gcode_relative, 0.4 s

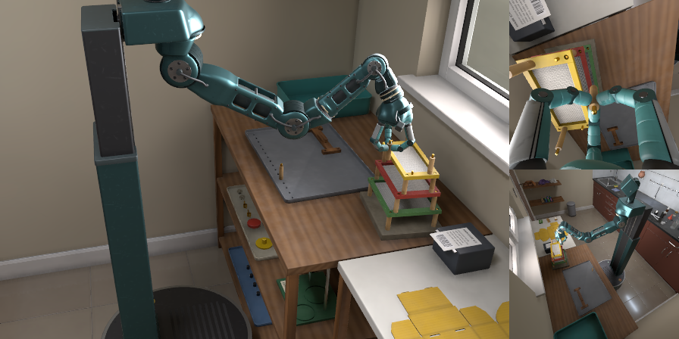R 622 -182 256, -1 0 -100, -68 74 1, 8, tips 0 -13 135, 11 6 136, -10 6 136. Base. Camera -92 -1473 1056, 21 83 -52, 97 -24 0

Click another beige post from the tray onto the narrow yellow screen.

G91 G1 X34.7 Y-54.4 Z13.7 A-0.2 B0.3 C-4.0 S5.2
